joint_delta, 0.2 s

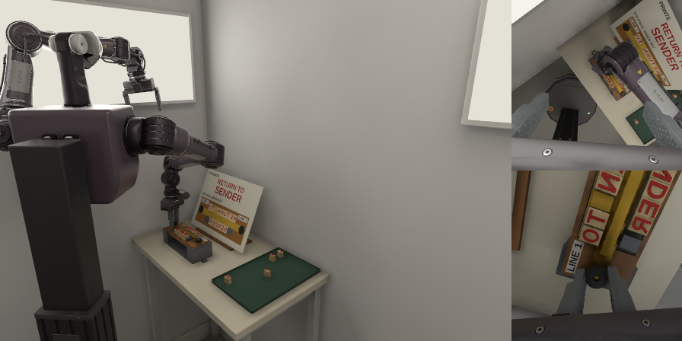R joints 65 25 -88 76 -75 -20 69, 489 -112 95, 0 0 -100, -93 37 0, 25. L joints 165 0 -130 88 -39 68 -165, 451 -43 613, 13 -9 -99, 9 -99 10, 110. Torso joints 870. Base. Camera -884 -577 738, 96 6 -28, 6 -100 -1

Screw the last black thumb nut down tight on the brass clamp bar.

R496500505497499498786491 L499500500500500500500500 B500500500
